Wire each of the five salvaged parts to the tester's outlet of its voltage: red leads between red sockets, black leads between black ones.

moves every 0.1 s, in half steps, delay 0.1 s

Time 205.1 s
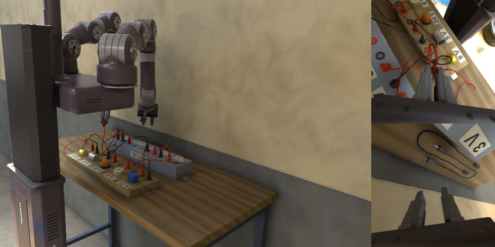C514 R457600634491577563401498489032e460489579 L412591600499576435400494493011e412478637

R500554523511464497500 L523532475467522493500
R499546516508466500500 L517532480472520494500
R499536507506474500500 L511526486483512497500
R501524501504484499500 L507518490493504499500
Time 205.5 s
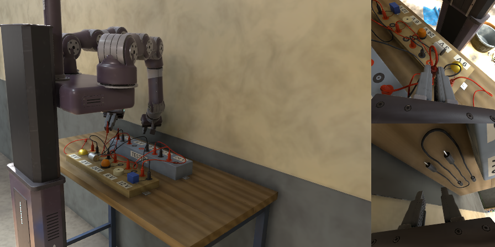C514 R456613640473572564408500460032e467508579 L417599595490558419401499511011e420497637

R501510499 L501510493
hold
hold
hold
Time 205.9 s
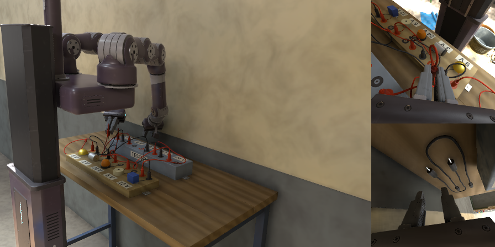C514 R456616641470571563410501456032e468510579 L418601594490557418401500512011e421499637

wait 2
L501498496
R501496496
hold
L501498499
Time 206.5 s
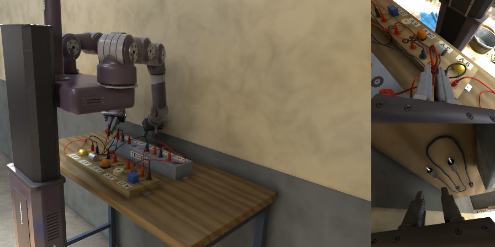C514 R457615640470571563410501456032e468509579 L418601594490557418401499512011e421499637

hold
L500498497
hold
L500498472499500499500
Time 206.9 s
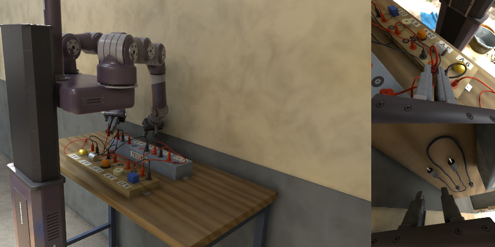C514 R457615640470572563410501456032e468509579 L418601594490557418401499512011e421499637

L502498436499500496500
L502502419
L502508419500500497500
L500526441500500497500
